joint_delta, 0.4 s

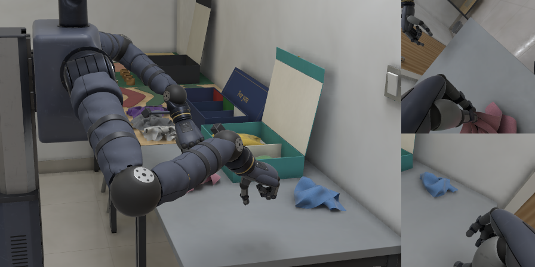R joints 13 64 -29 125 44 -51 49, 472 -236 932, 6 30 -95, 99 9 9, 29, tips 15 16 125, 15 77 126, 6 43 74, -10 40 66, -21 39 59. L joints 71 63 -102 123 76 -34 -32, 389 147 880, 18 0 -98, -3 100 0, 0, tips 16 -42 126, 18 -54 126, 7 -45 63, -10 -43 56, -22 -42 51. Torso joints 742. Base. Camera -38 -1567 1556, 25 92 -31, 97 -25 2

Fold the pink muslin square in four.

R483500519500530552514499t500500500i500499500m500500500l499500500 L555496543540473462710500t501479493i502518493m500500500r500500500l500500500 B500500500
